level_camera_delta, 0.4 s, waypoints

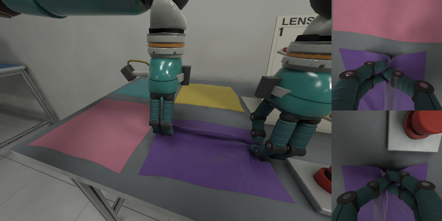R 188 177 153, 0 100 -1, -20 -1 -98, 0, tips 0 -7 143, 12 9 146, -12 7 144. L 0 168 202, 0 100 -2, 23 2 97, 0, tips 0 2 141, 12 -8 146, -12 -9 145. Base. Head 20 32. Camera 208, 0 53 85, 100 0 0

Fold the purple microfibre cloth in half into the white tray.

R500496500500499500500t500509496i500490496m500493497 L500501500500501500500t500485491i500518491m500516492 B500500500 E499500
